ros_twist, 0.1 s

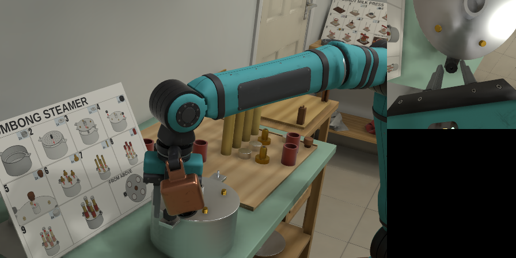R 452 653 945, 0 0 -100, -84 -54 0, 40. Camera -23 1442 1514, 45 -81 -39, -86 -51 7

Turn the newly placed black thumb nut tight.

twist: {linear: {x: 0.005, y: 0.011, z: 0.003}, angular: {x: -0.01, y: -0.03, z: 0.79}}
gripper: {position: 0.040}
